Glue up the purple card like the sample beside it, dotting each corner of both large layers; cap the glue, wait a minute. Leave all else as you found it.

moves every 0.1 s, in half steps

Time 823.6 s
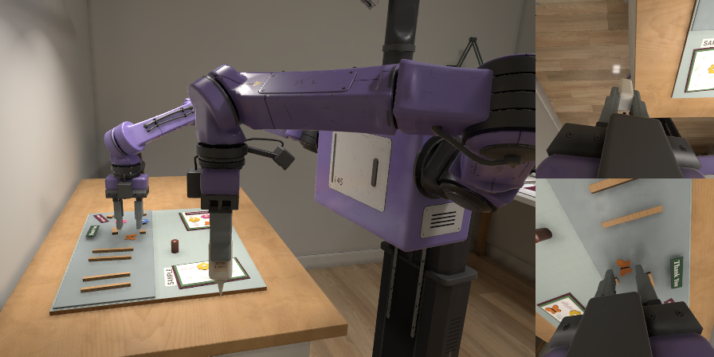C514 R415595489500600500401500485036e470522549 L484564384500600500494500600023e561506350

hold
hold
hold
hold
hold
R500510502
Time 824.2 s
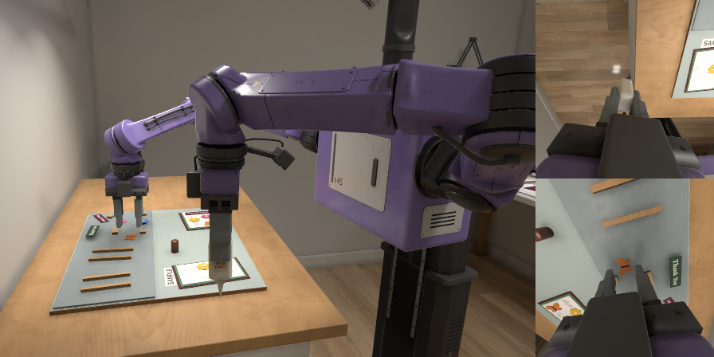C514 R415595489500600500401500485036e470522549 L484564384500600500494500600023e561506350

R500520502
R500532504
R500536502500498500500
R500534502
R500528500
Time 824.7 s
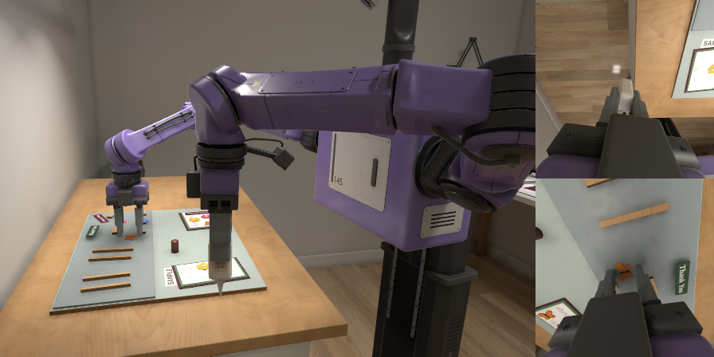C514 R415602489500600500401500484036e470524549 L484564384500600500494500600023e561506350

R500518502
hold
hold
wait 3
R500500500500500500497
hold
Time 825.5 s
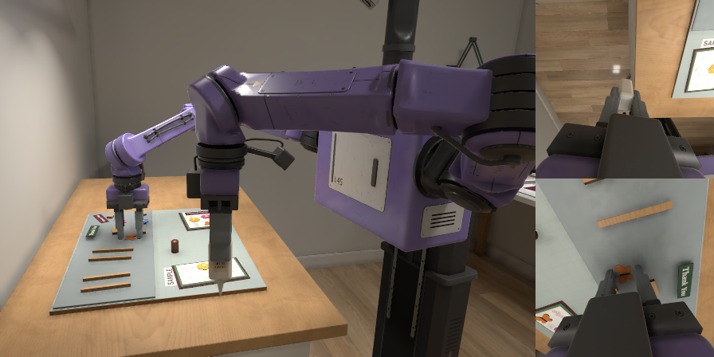C514 R415603489500600500401500484033e469524549 L484564384500600500494500600023e561506350

hold
R500500500500500500497
hold
R502500500500500500497
hold
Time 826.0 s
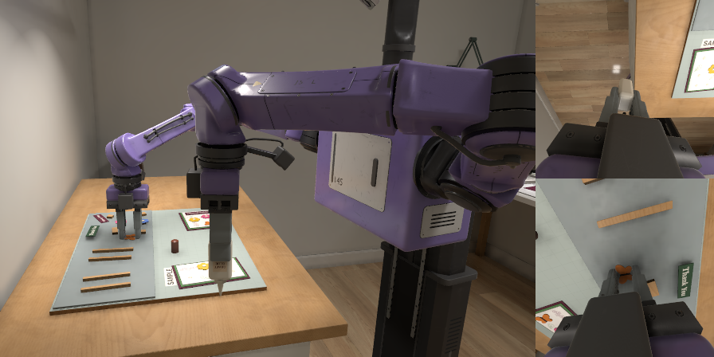C514 R415603489500600500401500484027e469524549 L484564384500600500494500600023e561506350

R500500500500500500497
R500500500
hold
R500498500
R500486500e502502506
R502470498500502500500
R507448493500512500500
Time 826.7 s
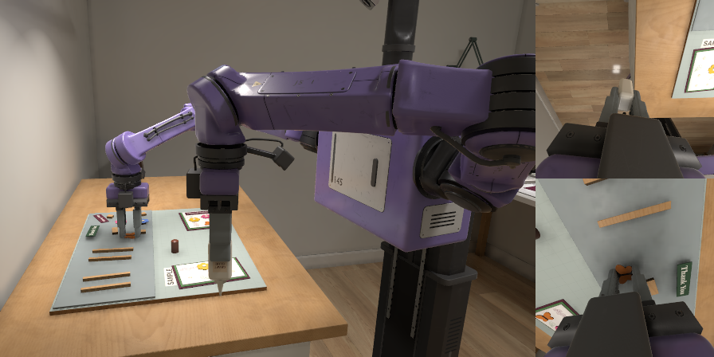C514 R415601489500600500401500484025e470524549 L484564384500600500494500600023e561506350

R515436485500526500500
R530446472500550500500
R541468457500572500500
R552488446500590500500e500468478
R553496442500598500500e500468472
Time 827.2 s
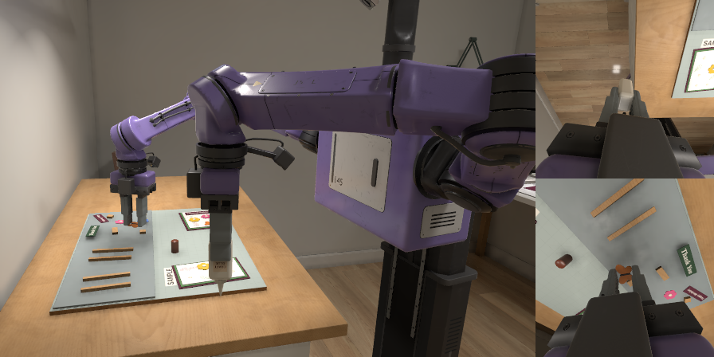C514 R421592483500600500402500521025e471517548 L484564384500600500494500600023e561506350

R557498439500600500500e499468468
R557500441500602500500e501462462
R557500441500602498500e503460458
R557500441500602498500e504458454
R555500441500602500500e506456449
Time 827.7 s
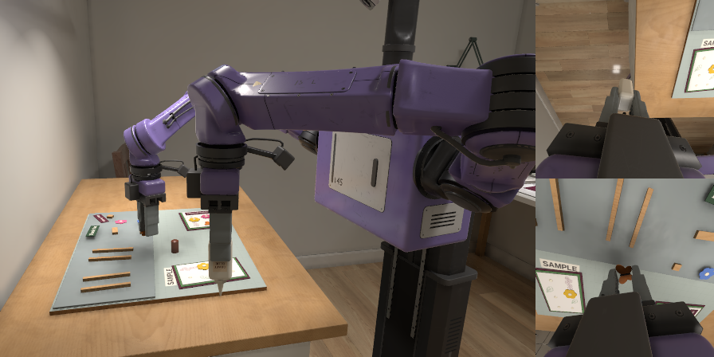C514 R433592470500600500442500582025e471509540 L484564384500600500494500600023e561506350

R557500441500602500500e510456445
R557498441498602500500e513454443
R557500441498600500500e517454438
R557500441498600500500e521454434
R555500441500600500500e524456428
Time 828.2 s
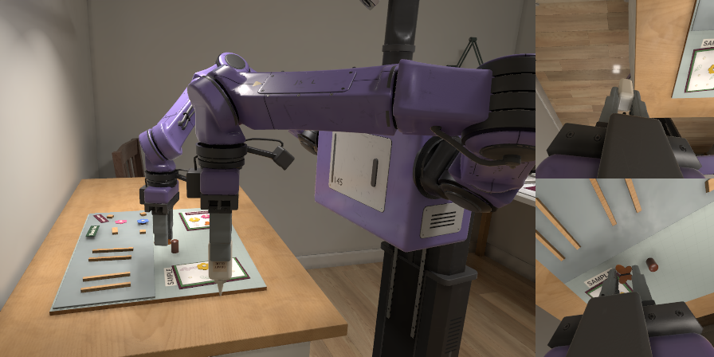C514 R444592459500600500505500600025e474499527 L484564384500600500494500600023e561506350

R555498439500602500500e528456426
R557498441500602500500e534458423
R557500441498602500500e538460423
R556502443498598500500e542466424
R548508450498586500500e539474431
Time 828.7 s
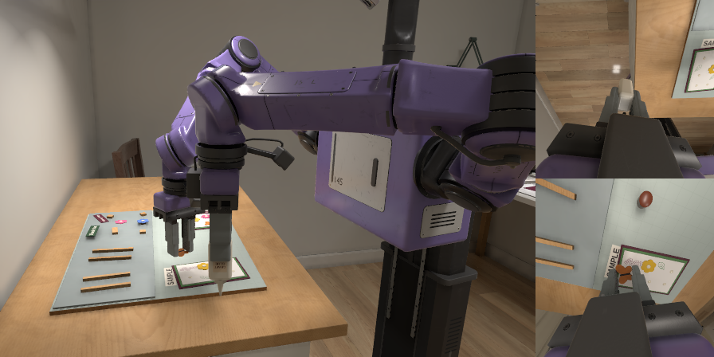C514 R457592445500600500576500565025e481491511 L484564384500600500494500600023e561506350

R539516459500570500500e539482433
R526526474500546500500e531490441
R513530487e526496452
R504524496e514498471
hold
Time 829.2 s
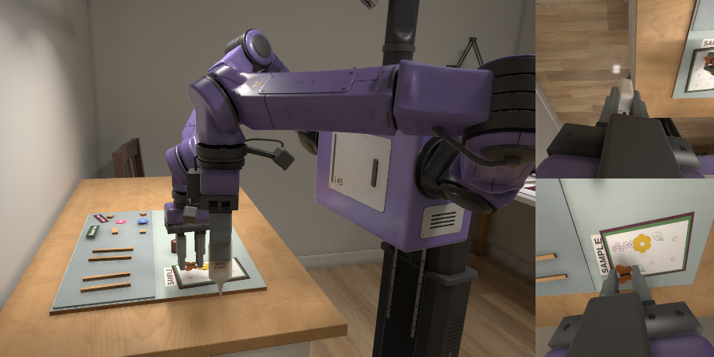C514 R463597439500600500593500536025e488488499 L484564384500600500494500600023e561506350

hold
R500500502500500500500
hold
R500502500
R500512500
R500524498
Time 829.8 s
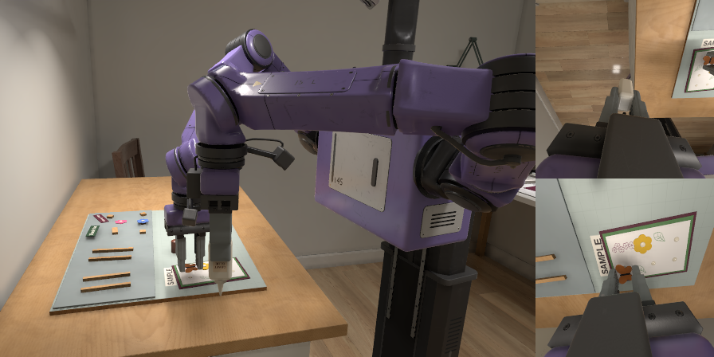C514 R463598439500600500593500536025e488488498 L484564384500600500494500600023e561506350

R500528500
R500526500
hold
hold
hold
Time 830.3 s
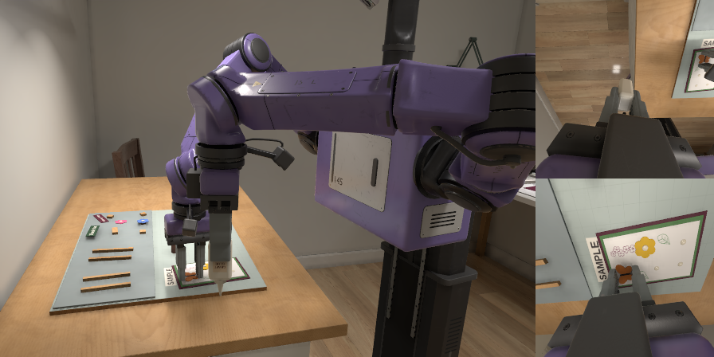C514 R463603439500600500593500536025e487490496 L484564384500600500494500600023e561506350

R500500500
hold
R500500500500500500506
hold
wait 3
R500496500
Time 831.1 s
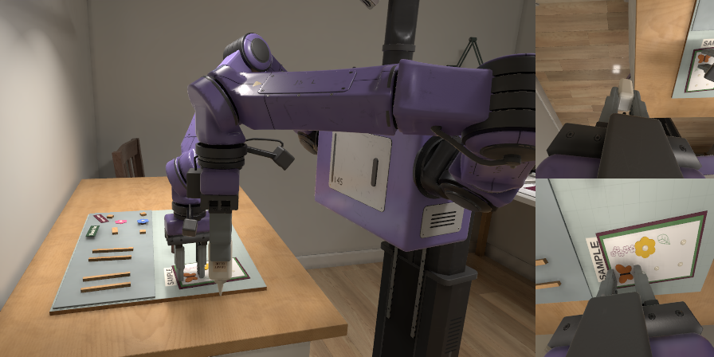C514 R463603439500600500593500536031e487490496 L484564384500600500494500600023e561506350

R500494500
hold
R500496500500500500481
R500500500
R500502500
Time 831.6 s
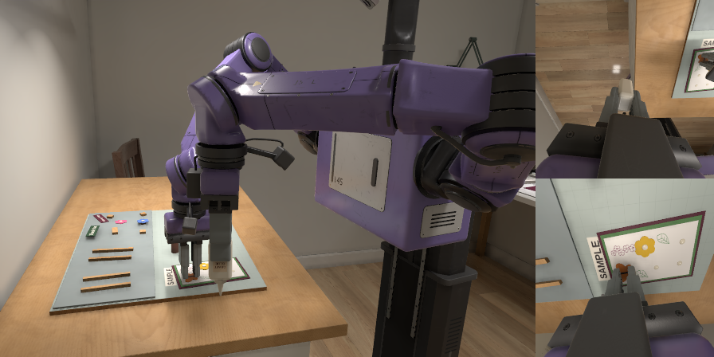C514 R463602439500600500593500536012e487490496 L484564384500600500494500600023e561506350

R500506500
R500508500
R500508500
hold
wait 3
R500490500
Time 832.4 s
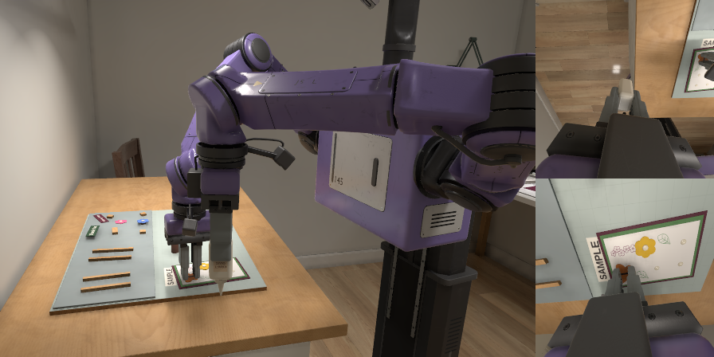C514 R463602439500600500593500536012e487490496 L484564384500600500494500600023e561506350

R498472504500498500500
R489448515500494500500
R474436532500486500528e499476556
R453448560500474500500e482486578
R432470584500464500500e467502591
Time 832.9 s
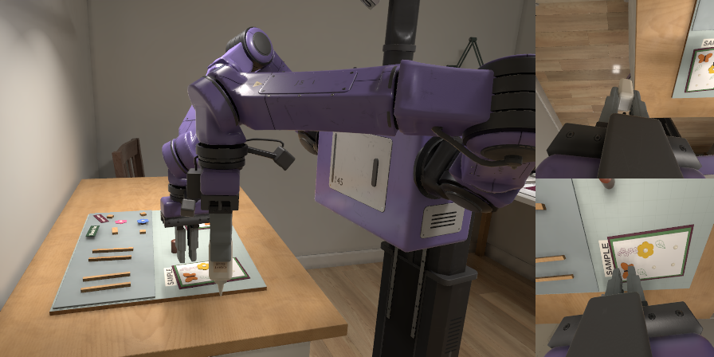C514 R460594442500600500591500540012e487487504 L484564384500600500494500600023e561506350

R418492601500456500500e462514597
R412500607500454500500e464524597
R412502609500452500500e468530597
R414500609502452500500e472534595
R413498609502452500500e475536590
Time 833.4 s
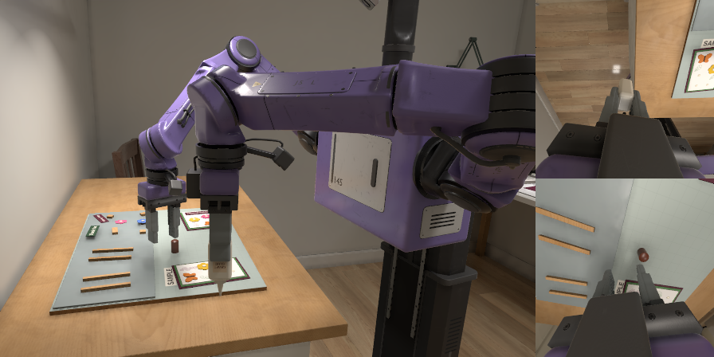C514 R441592465500600500572501570040e480491525 L484564384500600500494500600023e561506350

R413500609502452500500e481540586
R412500607500452500500e484544580
R412502607500452500500e488546573
R412500607500454500500e489546565
R413500609502454500500e491548557
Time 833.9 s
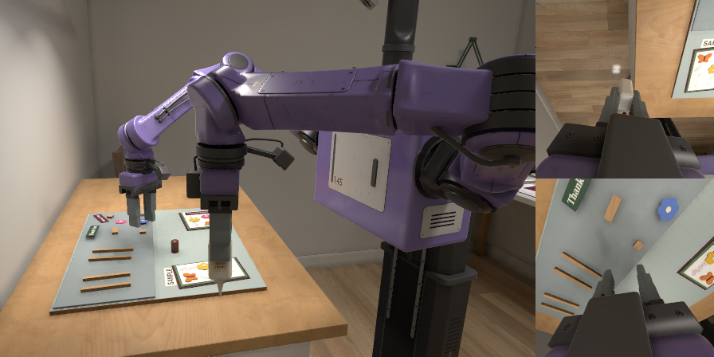C514 R423592488500600499543501590040e476500542 L484564384500600500494500600023e561506350

R413500609502452500500e490548545
R412500607502452502500e491548539
R418500601500454502500
R429502590500460502500
R447506564500472500500
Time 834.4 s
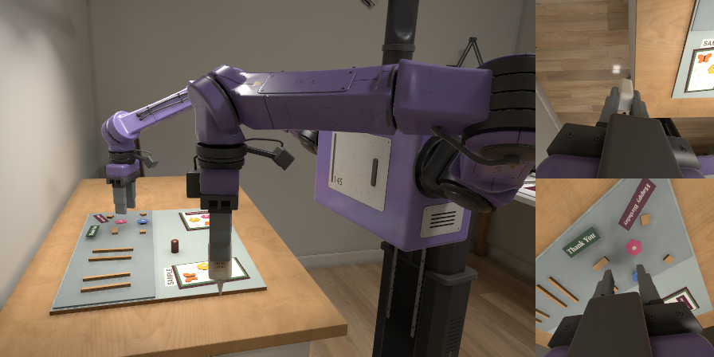C514 R405592511500600500511500599040e474510550 L484564384500600500494500600023e561506350

R467510539500482500500
R485508515
hold
hold
hold
